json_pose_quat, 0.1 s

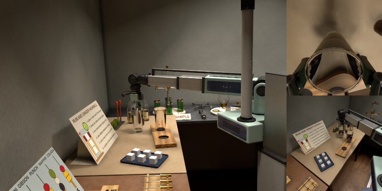R 562 572 129, 0 0 -100, 78 -63 0, 80. Base. Camera -1237 1023 614, 95 -26 -20, -28 -96 -6
{"arm": {"position": [0.562, 0.572, 0.129], "rotation": [0.001, 0.901, 0.433, -0.002], "gripper": 0.080}, "base": [0.000, 0.000, 0.000]}

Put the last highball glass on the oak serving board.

{"arm": {"position": [0.549, 0.574, 0.153], "gripper": 0.069}}
